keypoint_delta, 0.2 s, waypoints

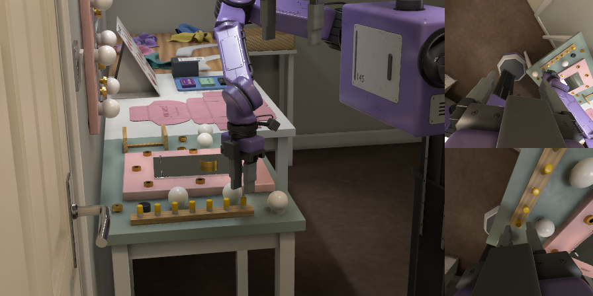R 35 590 1533, -1 100 0, -70 0 71, 31. L 121 208 1298, 0 100 0, -73 0 68, 94. Base. Camera 662, -1 31 95, 100 2 0

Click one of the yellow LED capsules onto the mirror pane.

R502525499500500501499500500 L500500500 B500500499
